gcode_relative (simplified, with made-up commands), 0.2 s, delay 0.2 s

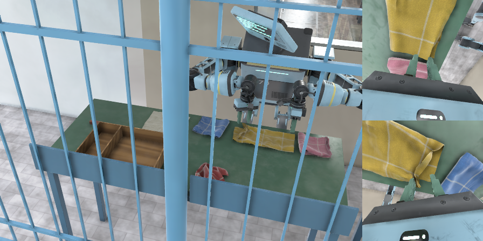R 450 -94 70, 4 -3 -100, 51 -86 5, 38. L 434 146 61, 13 0 -99, -99 0 -13, 24. Base. Camera 2039 36 1170, -79 -23 -58, -28 96 0

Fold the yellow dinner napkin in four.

T1 G91 G1 X-0.1 Y1.6 Z0.3 A0.5 B0.5 C-6.6 S38.5
